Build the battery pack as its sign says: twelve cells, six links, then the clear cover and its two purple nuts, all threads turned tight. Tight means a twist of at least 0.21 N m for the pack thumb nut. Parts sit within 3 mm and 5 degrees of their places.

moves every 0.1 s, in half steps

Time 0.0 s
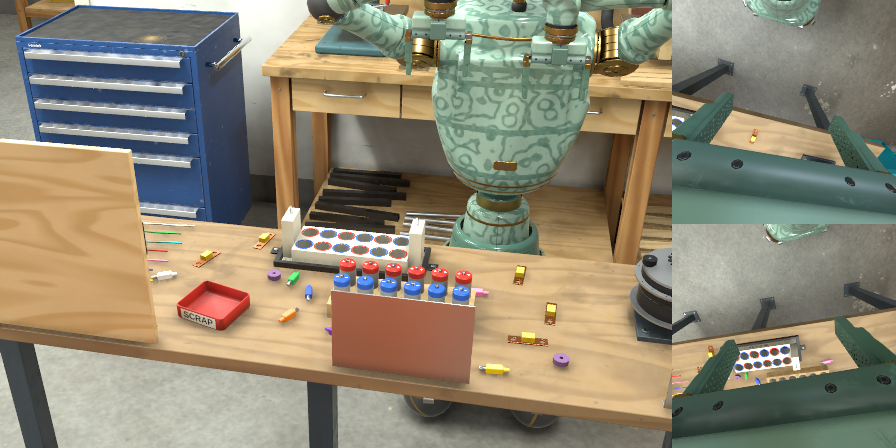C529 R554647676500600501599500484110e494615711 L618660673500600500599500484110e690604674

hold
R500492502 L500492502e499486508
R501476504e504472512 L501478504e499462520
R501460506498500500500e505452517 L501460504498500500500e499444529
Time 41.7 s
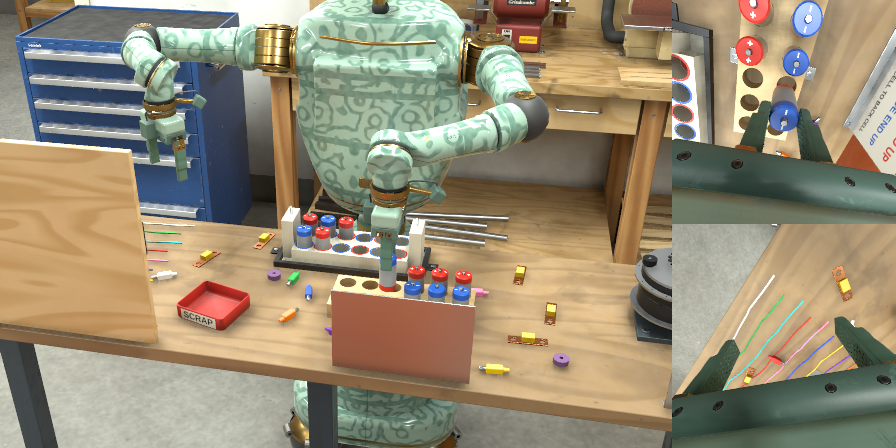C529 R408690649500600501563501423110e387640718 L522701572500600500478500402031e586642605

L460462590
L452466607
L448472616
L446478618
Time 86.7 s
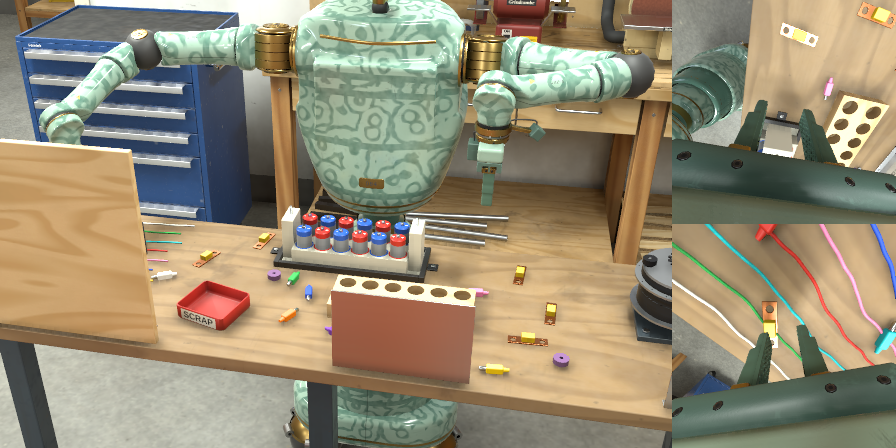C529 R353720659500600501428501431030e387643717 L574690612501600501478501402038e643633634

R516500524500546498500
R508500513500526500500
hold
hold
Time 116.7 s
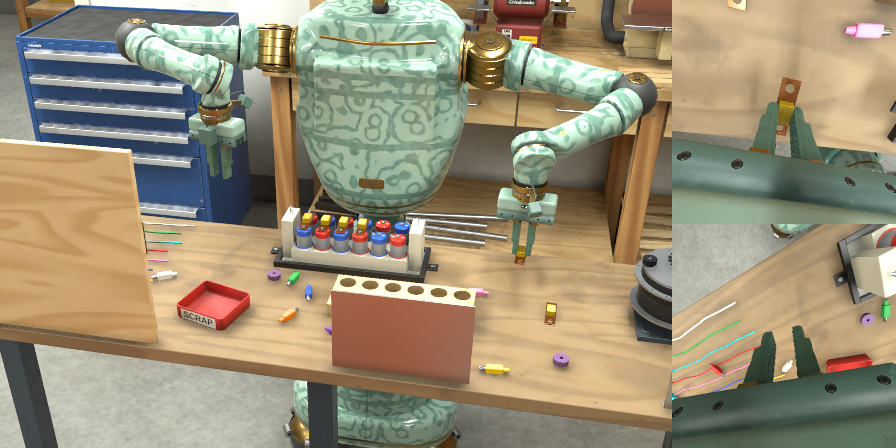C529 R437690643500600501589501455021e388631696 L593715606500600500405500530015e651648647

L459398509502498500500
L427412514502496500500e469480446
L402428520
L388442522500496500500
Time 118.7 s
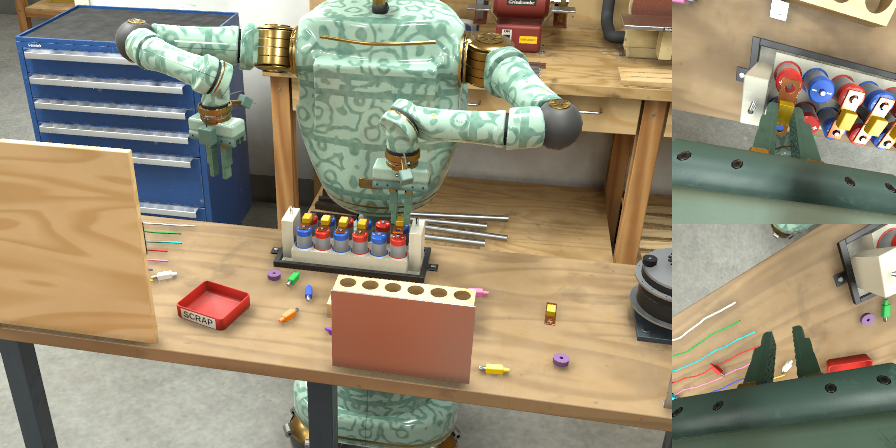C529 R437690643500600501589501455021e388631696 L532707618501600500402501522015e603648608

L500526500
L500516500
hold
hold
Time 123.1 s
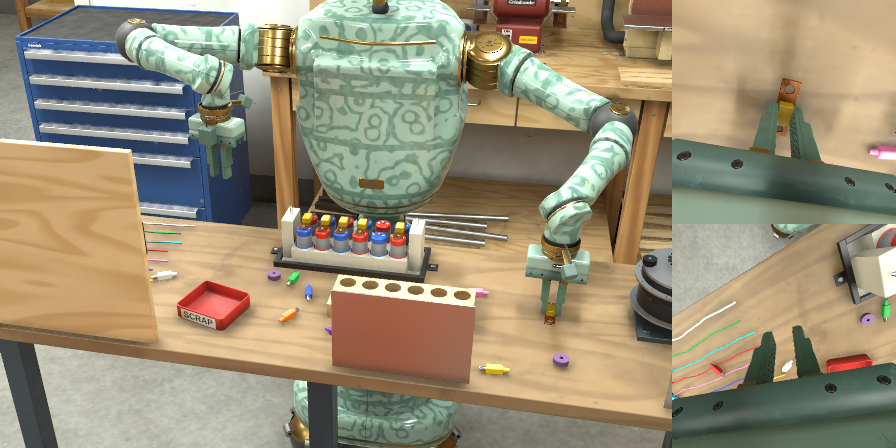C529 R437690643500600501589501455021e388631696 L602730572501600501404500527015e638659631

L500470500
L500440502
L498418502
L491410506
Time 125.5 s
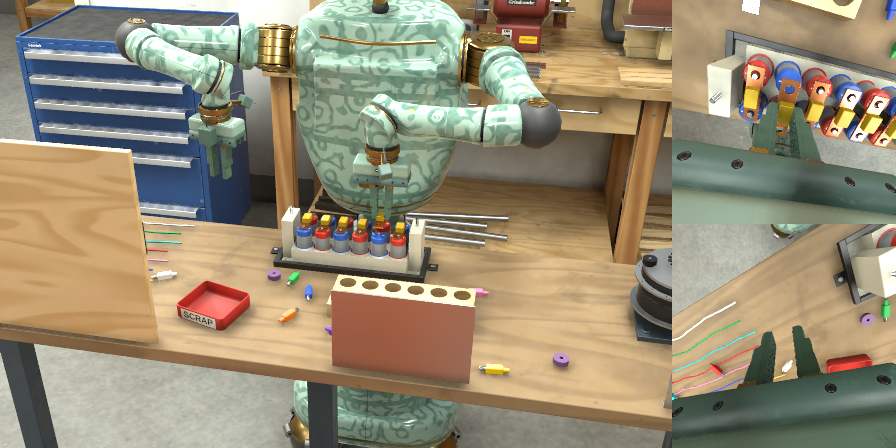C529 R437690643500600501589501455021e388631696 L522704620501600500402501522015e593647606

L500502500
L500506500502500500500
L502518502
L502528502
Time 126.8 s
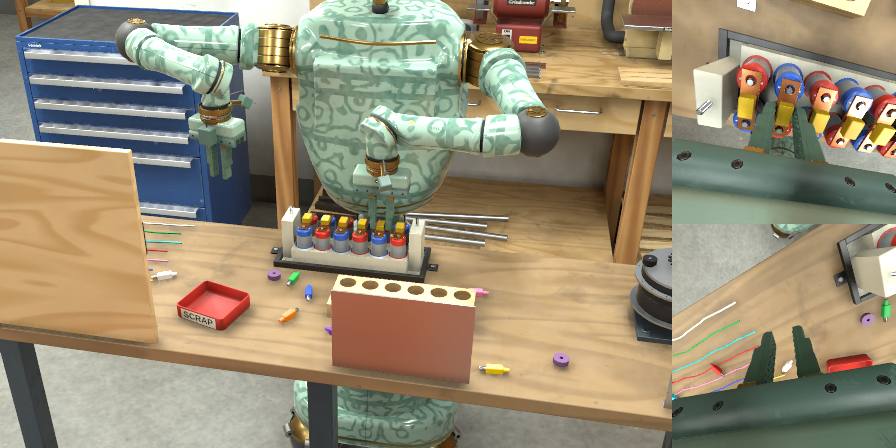C529 R437690643500600501589501455021e388631696 L522710620500600500402500522021e593651607

L502484500
L502454500
L516430497
L542422495
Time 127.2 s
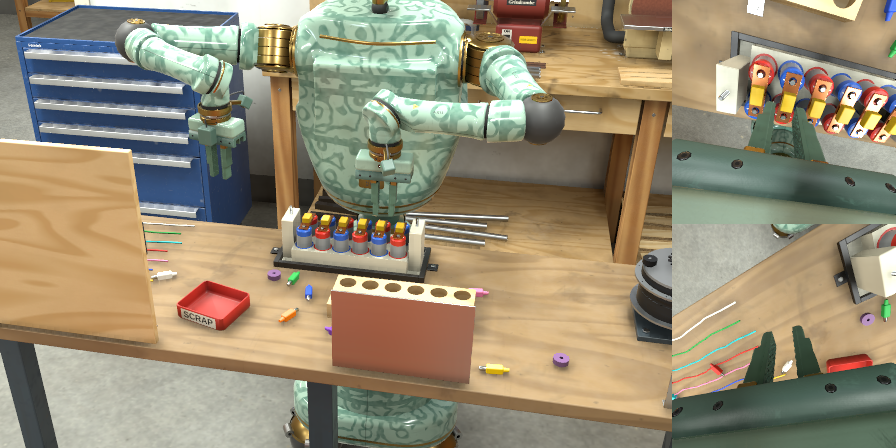C529 R437690643500600501589501455021e388631696 L524699619500600500402500522021e594645606

L571428491
L599446484
L615464482
L621478483
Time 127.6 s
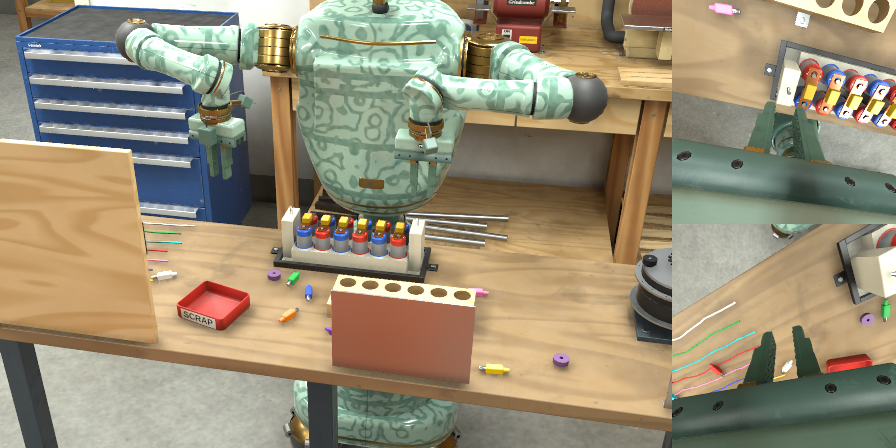C529 R437690643500600501589501455021e388631696 L545689616500600500402500522021e614637612

L623490482
L625498482
L626502480
L624508480
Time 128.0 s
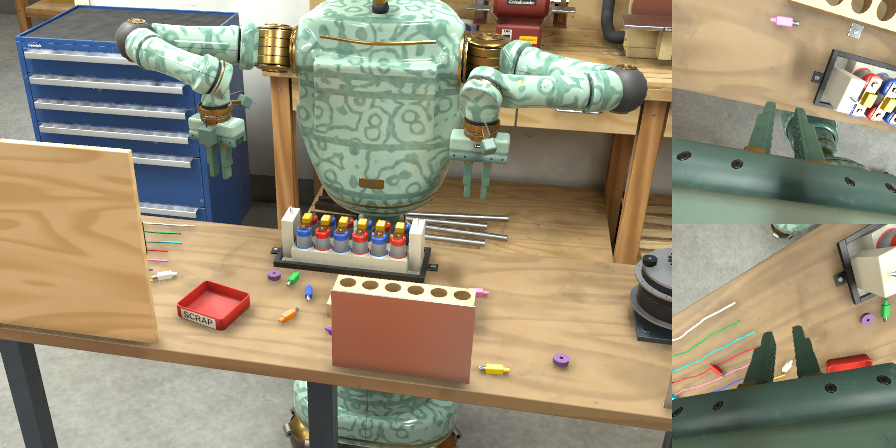C529 R437690643500600501589501455021e388631696 L571688612500600500402500522021e638639629

L613510482
L591510487
L560508492
L528504496
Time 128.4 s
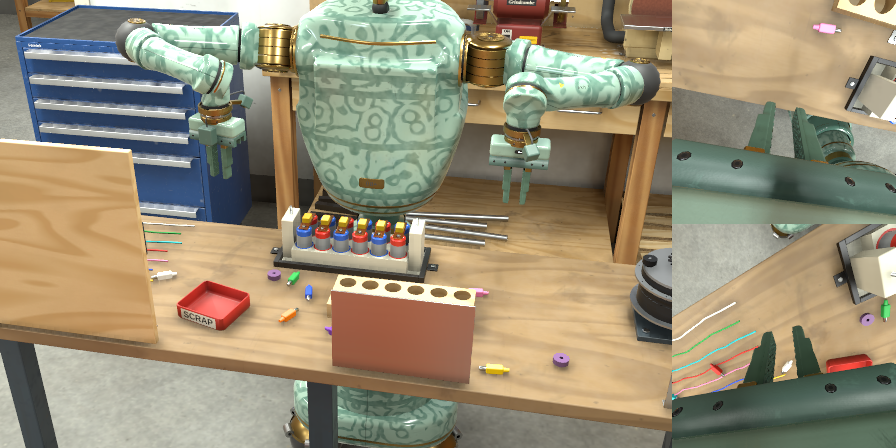C529 R437690643500600501589501455021e388631696 L588690610500600500402500522021e650640644

hold
hold
hold
B501497500
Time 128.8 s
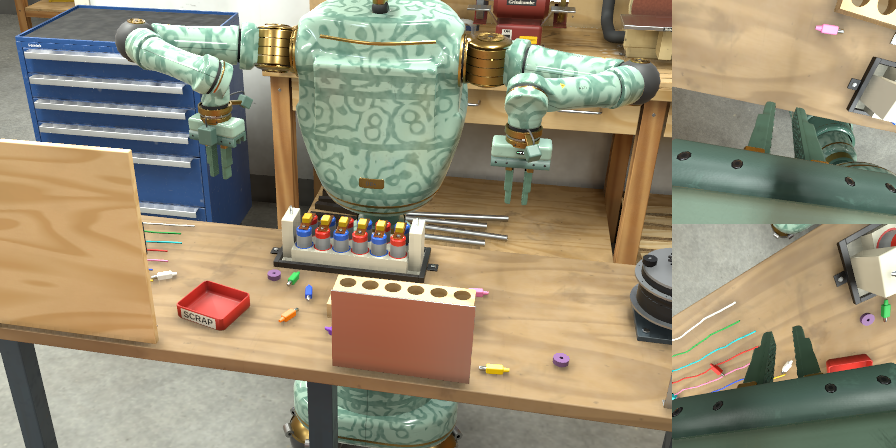C529 R437690643500600501589501455021e388631696 L588690609500600500402500522021e651641645

B505486500
B511472500
B516460500
B520451500
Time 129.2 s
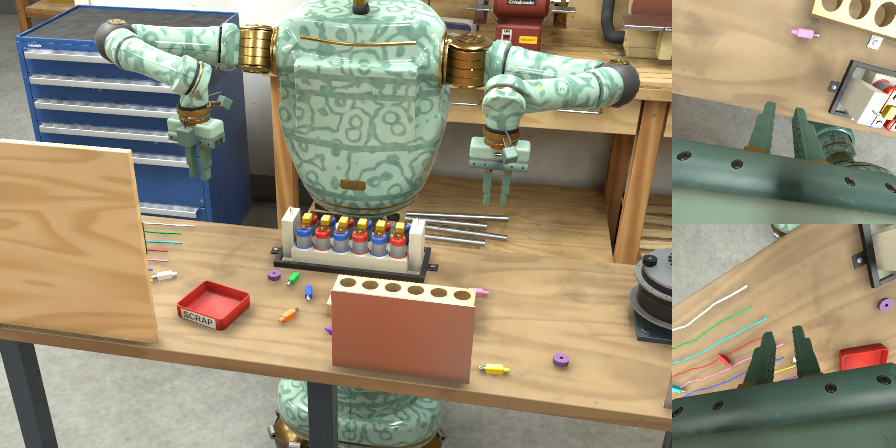C529 R423690641500600501589501455021e377631694 L574690607500600500402500522021e640641643

B521447500
B520449500
B518456500
B514466500
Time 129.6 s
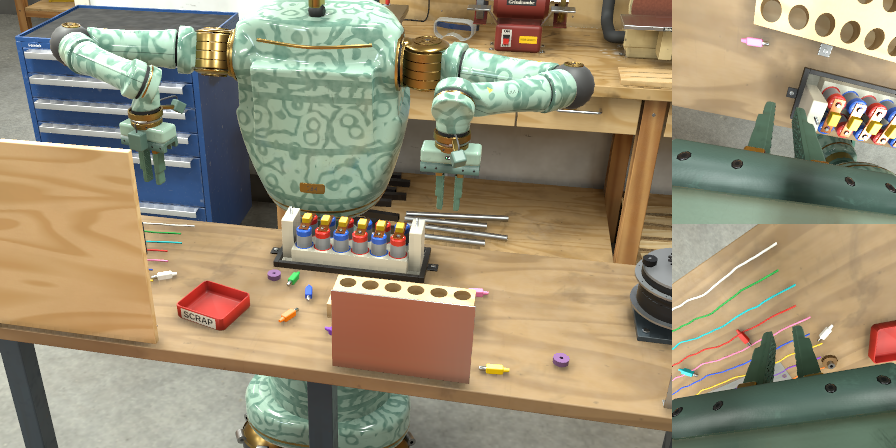C529 R401691637500600501589500455021e354631690 L552690604501600500402501522021e617641639

B508479500
hold
hold
hold
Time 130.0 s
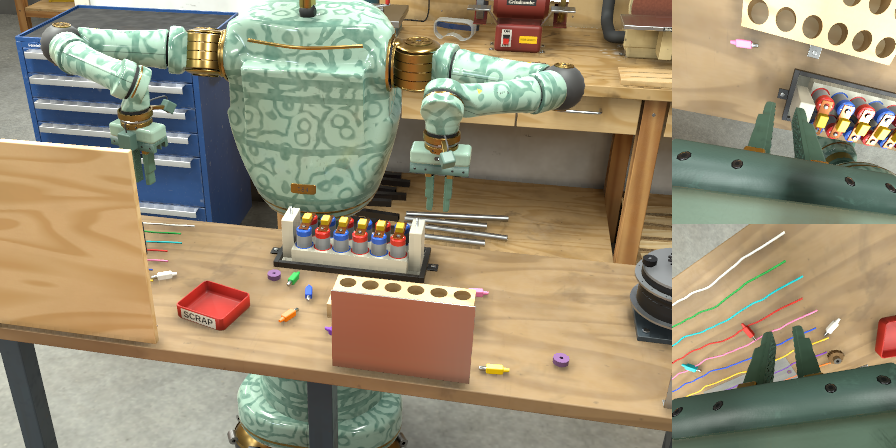C529 R398690637500600501589501455021e349631689 L549690603500600500402500522021e611641638

hold
hold
hold
hold
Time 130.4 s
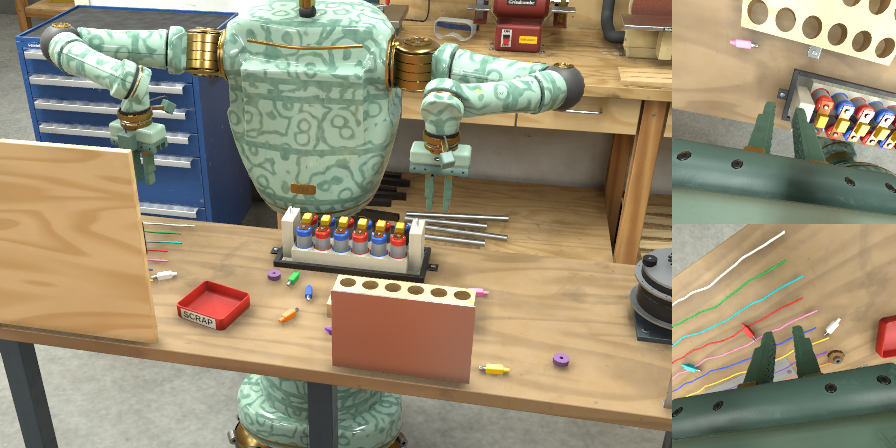C529 R398690637500600501589501455021e349631689 L549690603500600500402500522021e611641638

hold
hold
R476510488500514500500
R451520475500530500500
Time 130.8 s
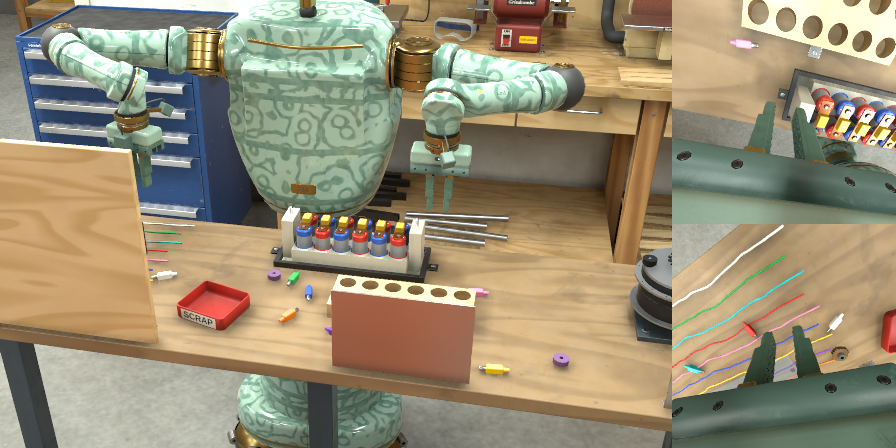C529 R395692635500600501586501448021e349632690 L549690603500600500402500522021e611641639

R427532463500542500500
R411538453500552500500
R403542449498558500500
R403542449498558502500
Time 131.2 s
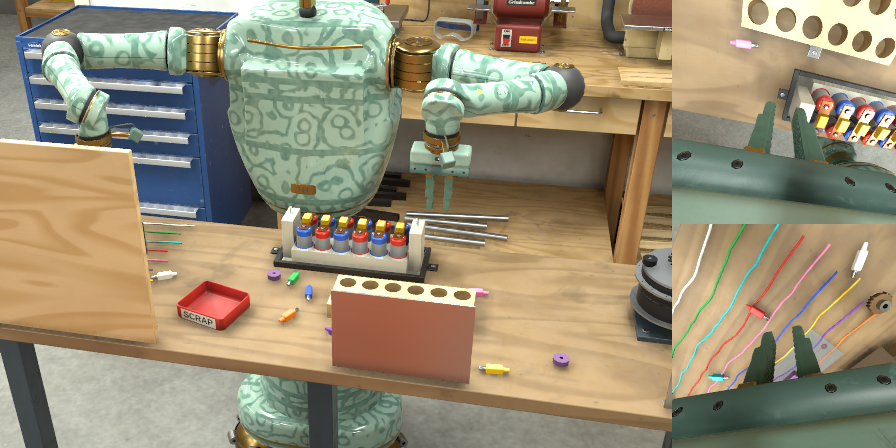C529 R376700625501600501560501420021e348635691 L549690603500600500402500522021e611641639

R403542451500558502500
R403542449500558502517
R403542449498558502500
R403542449498558502500
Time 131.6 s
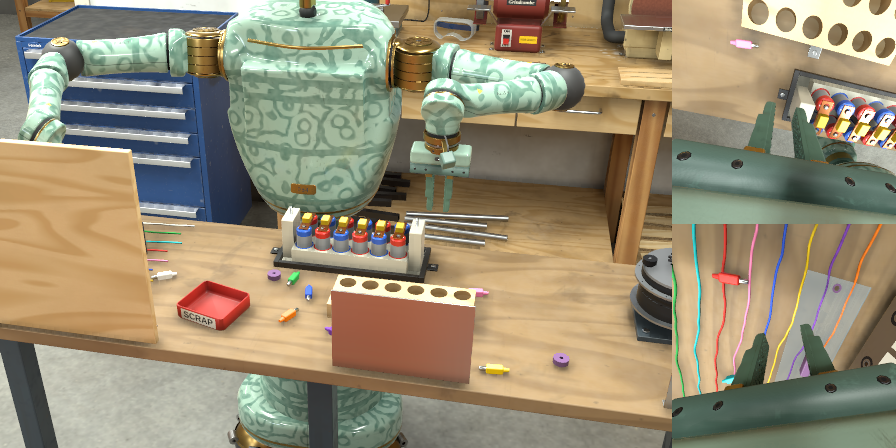C529 R355710614500600502521502402038e349638685 L549690603500600500402500522021e611641639

R403540449498558502500
R407540450498556502500
R422534458498548502500
R444524466496534503500
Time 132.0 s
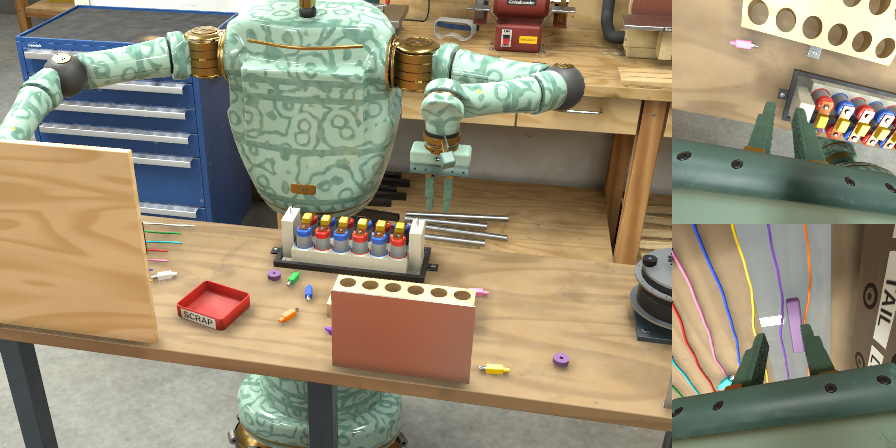C529 R337718604500600502483502401038e353643673 L549690603501600500402500522021e611641639

R471512482498518502500
R491502495498506502500
R500498498
hold
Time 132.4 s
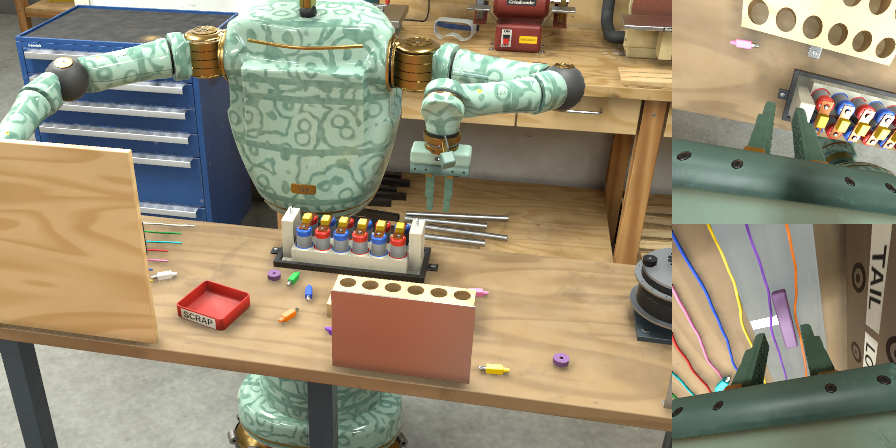C529 R334719603499600501478501402038e355644670 L549690603500600500402500522021e611641639

R502502498
R502512498
R503520495500498498500
R502522498
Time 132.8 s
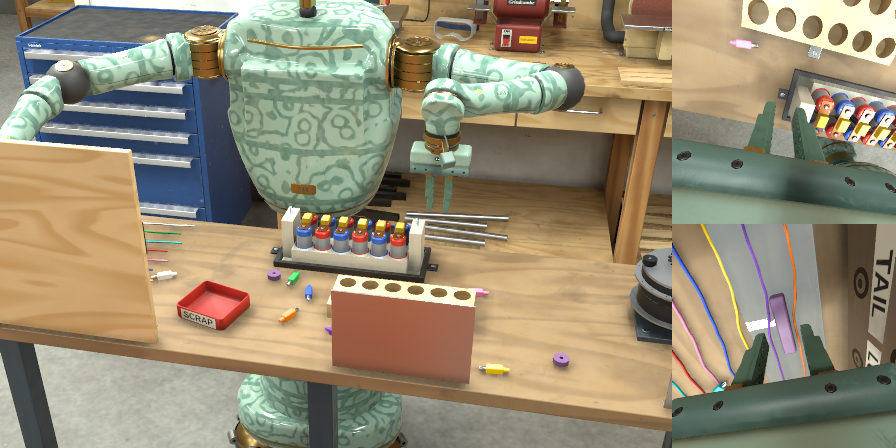C529 R335722602500600501479501402038e355646669 L549690603500600500402500522021e611641639

R500522498
R500526500
R500534502
R500528500
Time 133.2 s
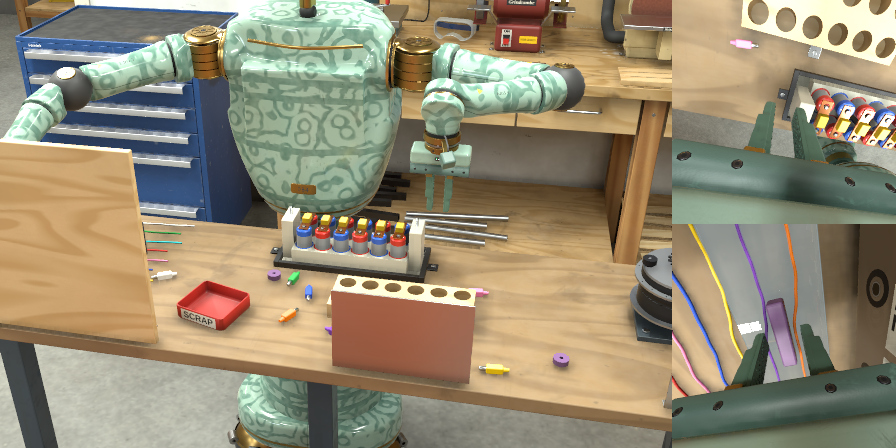C529 R335728602500600501479501402038e356649667 L549690603500600500402500522021e611641639

R500516500500500502462
R500506500
hold
R500500502
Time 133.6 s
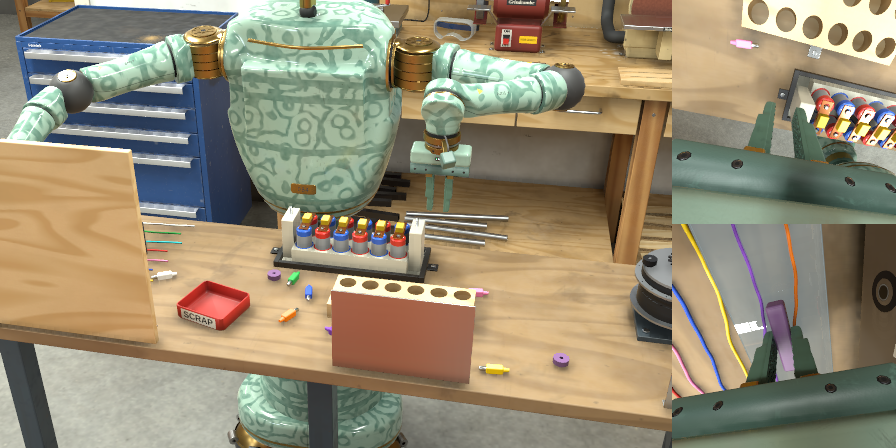C529 R335729602499600501479501402017e357650666 L549690603500600500402500522021e611641639

R500494502
R500468502
R500434502
R502402502
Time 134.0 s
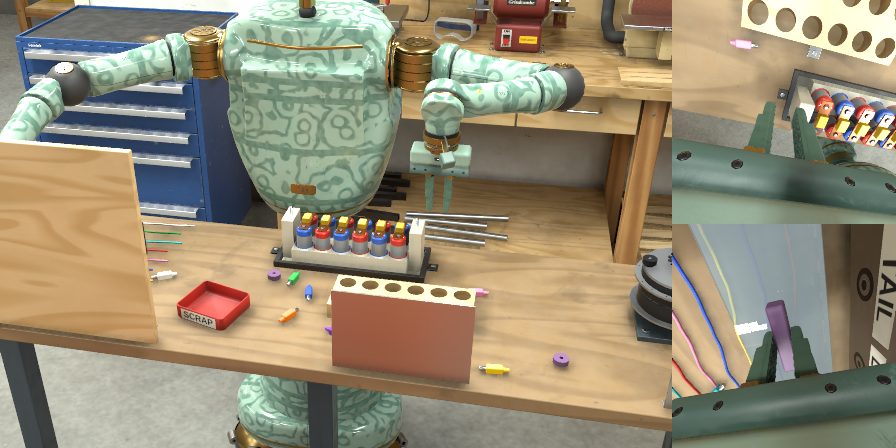C529 R335720602499600501479501402018e355646668 L549690603501600500402500522021e611641639

R509386503500500498500
R533388503500498498500
R562404506e492446524
R589424510500496500500e492458526
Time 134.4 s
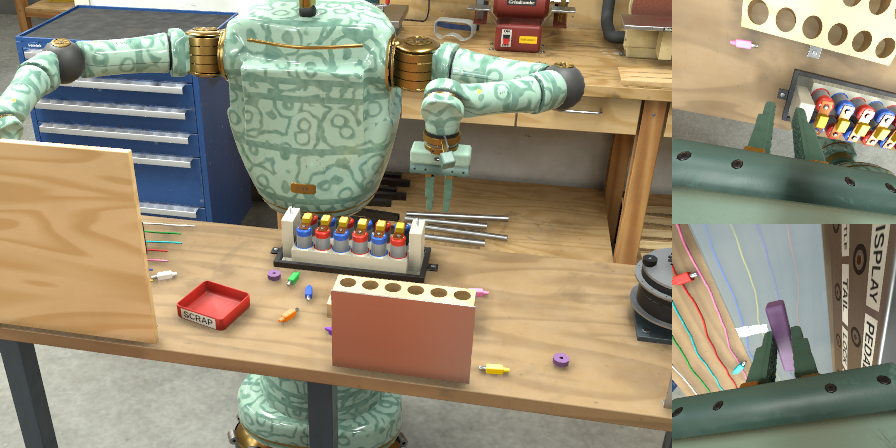C529 R344699603499600500480500402018e353635674 L549690603501600500402500522021e611640639

R609442511500494500500
R621460511502494500500
R625468510502496498500
R628476512502496498500
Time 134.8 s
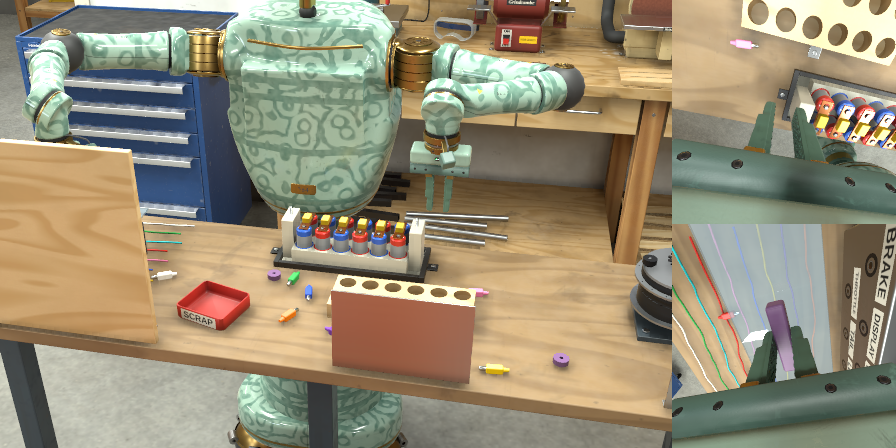C529 R369691605499600501484500401018e352631676 L549690603501600500402500522021e611641639

R629482512500494498500
R629486512500494498500
R629492512500494498500
R629494512500494498500
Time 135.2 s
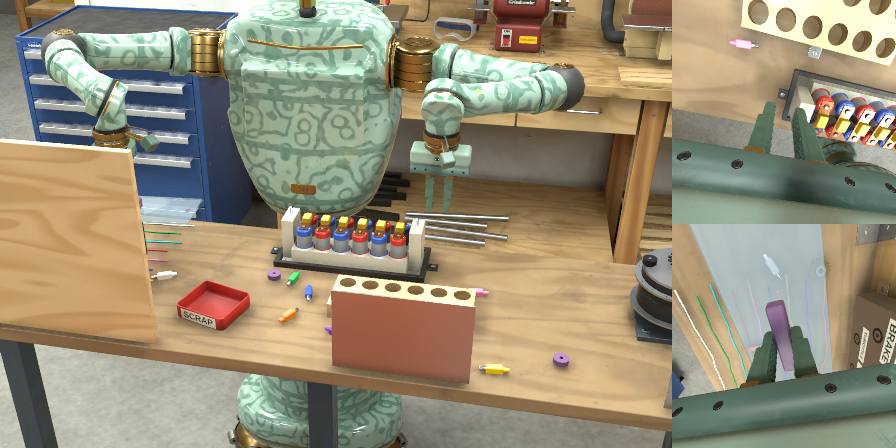C529 R396688608499600500488500401018e356629670 L549690603501600500402500522021e611641638

R629496512502494498500
R631498511502494498500
R631500511500494498500
R629504512500494500500
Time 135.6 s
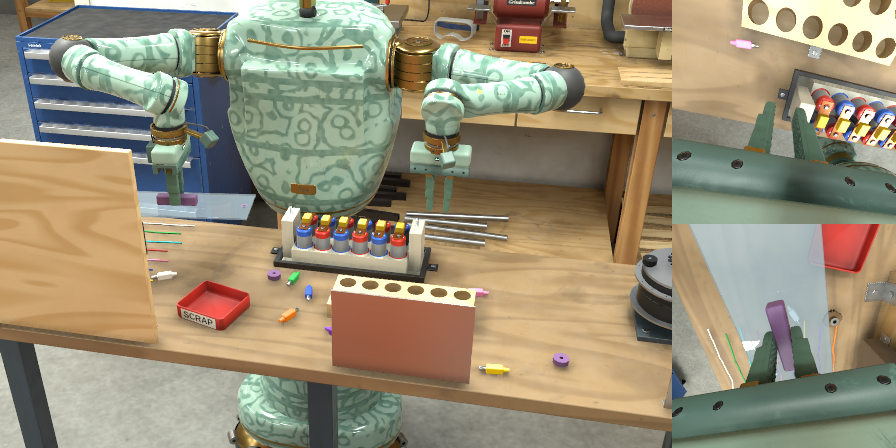C529 R423688610499600500492500400018e364629656 L549690603501600500402500522021e611641638

R630506514500494500500
R631506511500494498500
R631506511500494498500
R631508511500494498500
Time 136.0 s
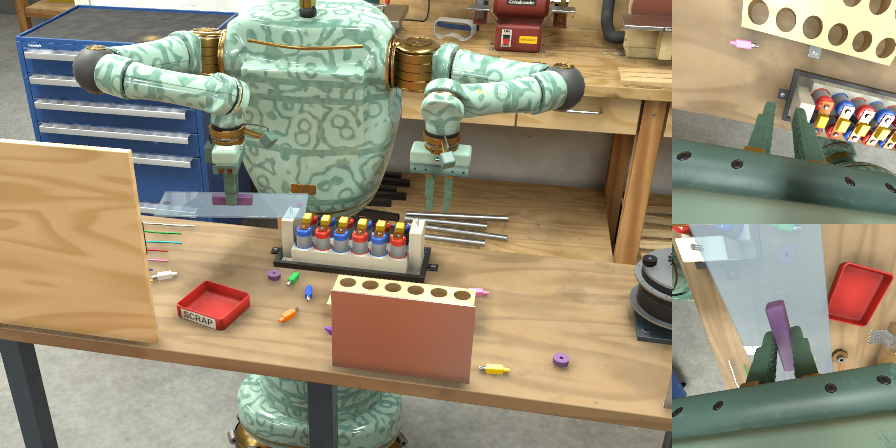C529 R450690612499600500496500400018e381629640 L549690603501600500402500522021e611641638

R626510514
R607508511500496498500
R582506509500496498500
R545502505
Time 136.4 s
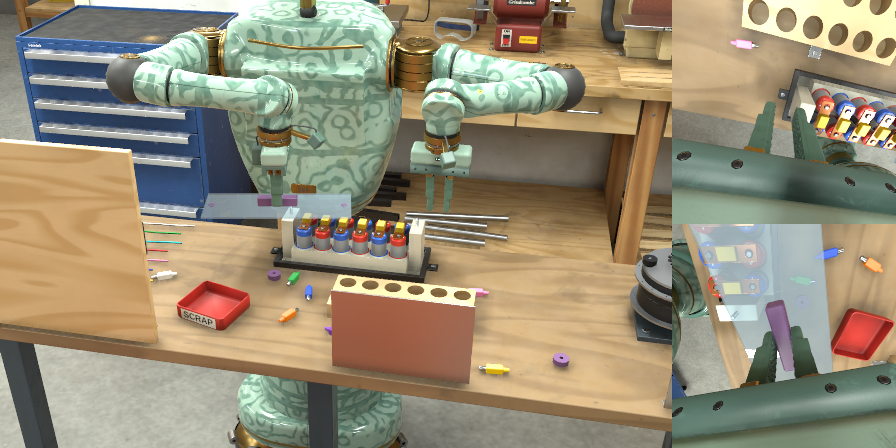C529 R470692614499600500499500400018e399631630 L549690603501600500402500522021e611641638

R517500503
hold
hold
hold
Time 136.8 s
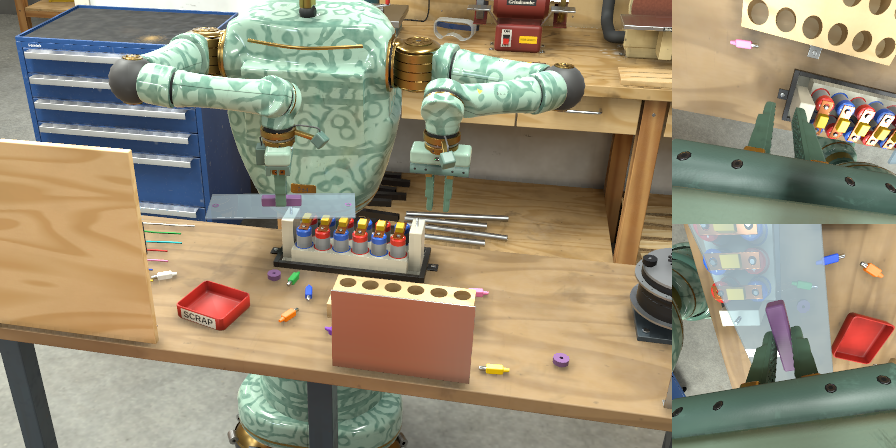C529 R471692615499600500499500400018e400631630 L549690603500600500402500522021e611641639

B499504498
B496510494
B493517489
B490523486
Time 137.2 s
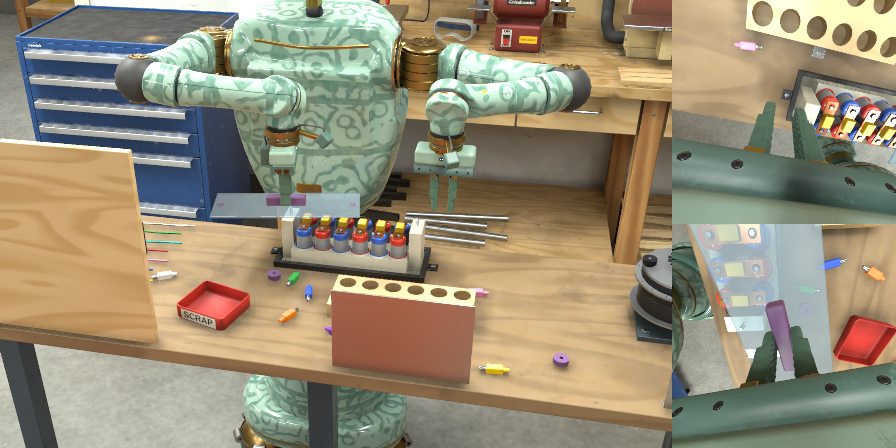C529 R474692616500600500497500400018e403631632 L552690603501600500403500524021e614641637

B488528482
B487533479
B486537477
B484540476
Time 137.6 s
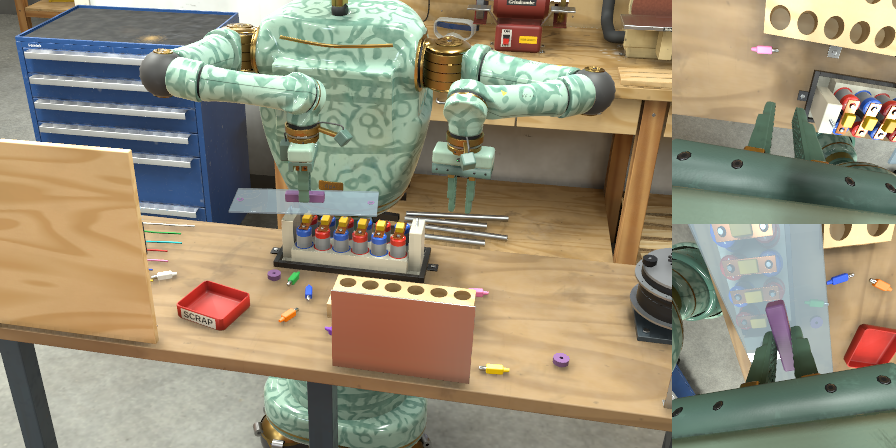C529 R484692619499600500490500400018e414631639 L561690601501600500405500530021e625641632

B484541475
B484541475
B484540475
B485537477
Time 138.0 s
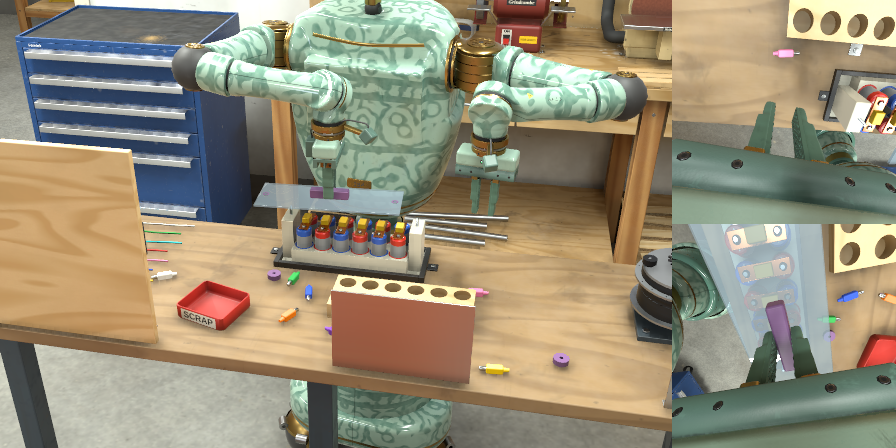C529 R496692622499600500483500401018e428631648 L571690599501600500407500537021e637641625

B487534479
B489529482
B490524485
B493517489
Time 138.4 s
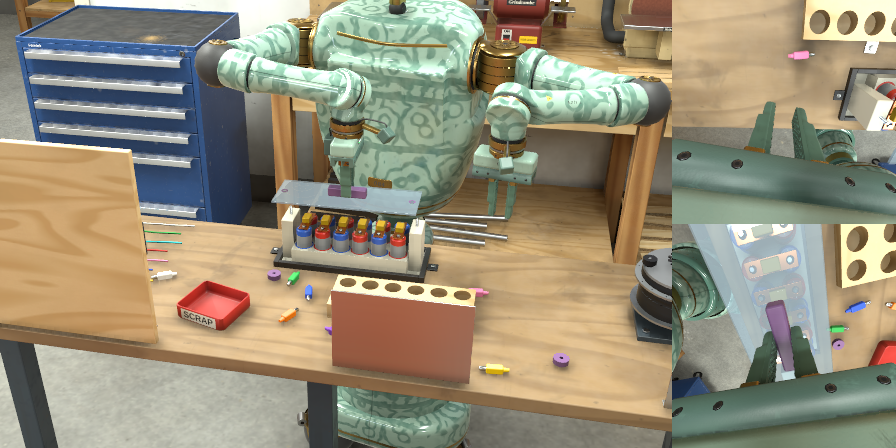C529 R505692624499600500478500402018e438631653 L579691596500600500409500542021e646641618

B496510494
hold
hold
hold
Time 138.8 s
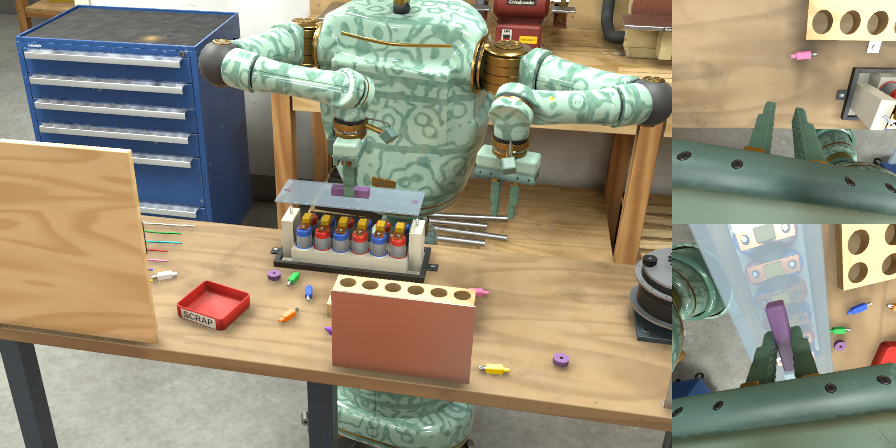C529 R506692624499600500477500403018e440631654 L579690596501600500409500542021e648641617

hold
hold
R506518499
R510534496502498500500
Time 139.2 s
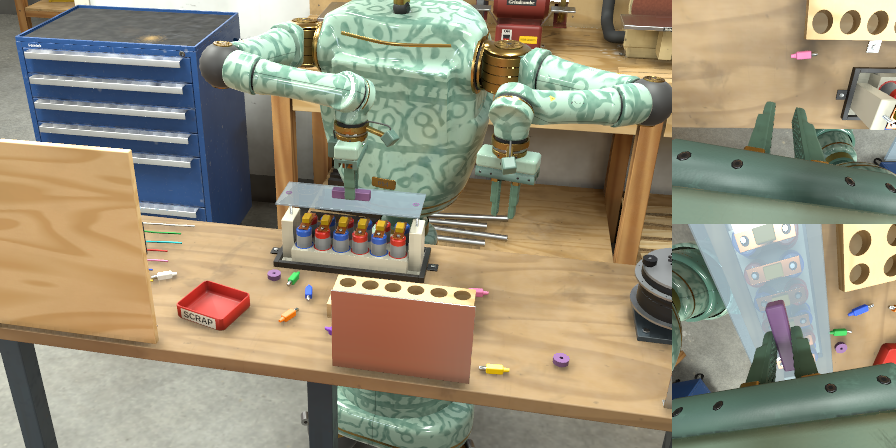C529 R506695624499600500478500403018e441632654 L579690596501600500409500542021e648641617

R508526497
hold
hold
hold
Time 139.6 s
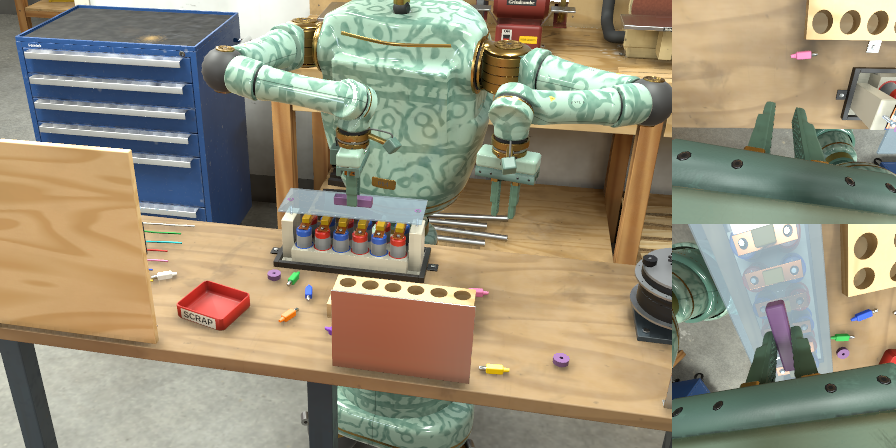C529 R507697623499600501478501402018e442634653 L579690596501600500409500542021e648641617

R500498502
R500500502
R500506500498500500500
R498514500
R498518500
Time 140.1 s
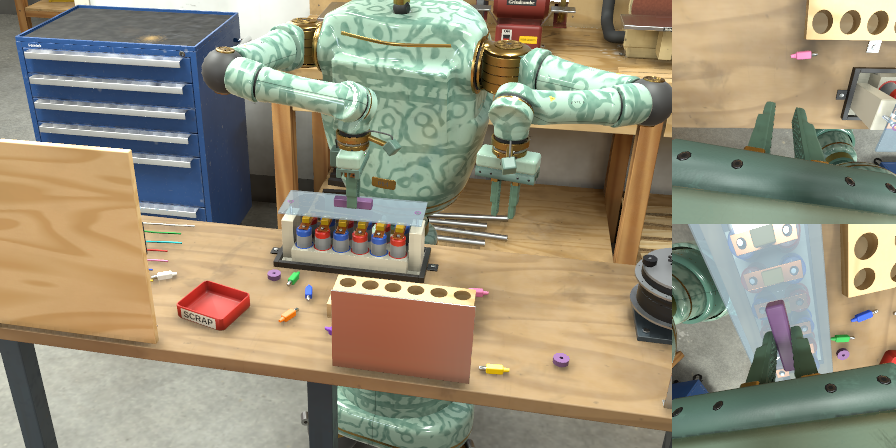C529 R507699623499600500478500402018e442635653 L579690596501600500409500542021e648641617

R500516502
R500510502
hold
hold
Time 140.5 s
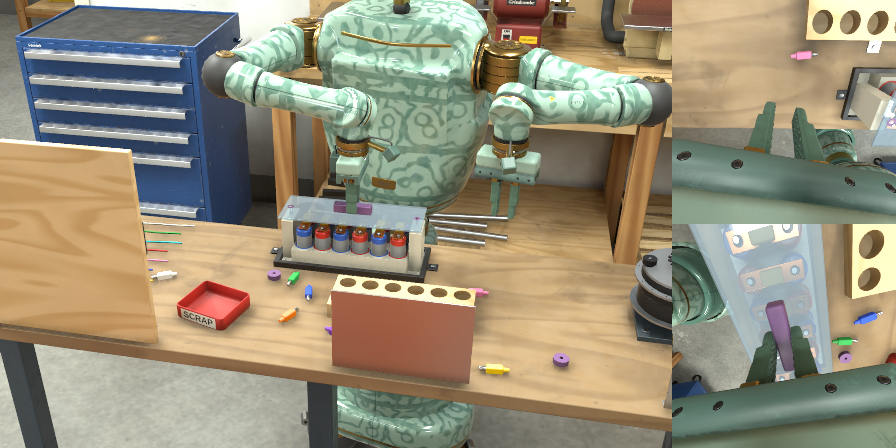C529 R507701624499600500478500402018e442637653 L579690596501600500409500542021e648641617

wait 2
R500500500
R500508500
R500516502
R500516502
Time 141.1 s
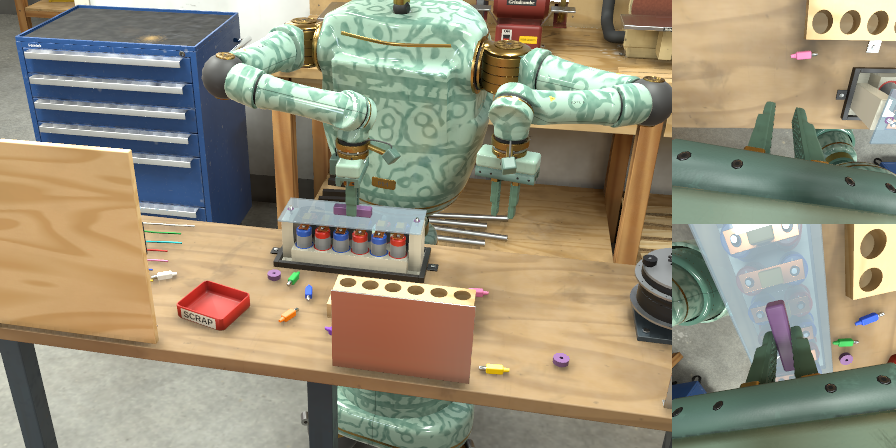C529 R507703623499600500478500402018e442638653 L579690596501600500409500542021e648641617

R500512502
R500506500
hold
hold
